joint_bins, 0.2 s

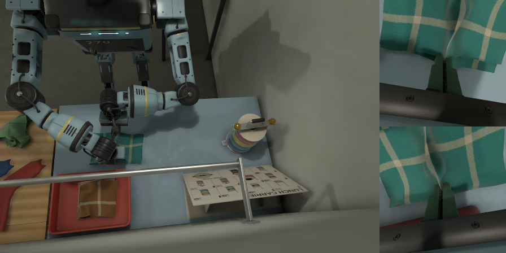R joints 108 8 -98 66 91 -80 -117, 550 -23 47, -10 2 -99, 9 100 1, 3. L joints 87 13 -82 107 48 -98 84, 430 -13 45, 24 -2 -97, -7 -100 0, 3. Torso joints 405. Base. Camera 831 164 1106, -35 14 -93, 12 99 10

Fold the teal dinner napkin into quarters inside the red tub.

134 131 132 134 132 120 130 6 135 127 132 133 137 121 131 6 128 128 128 128
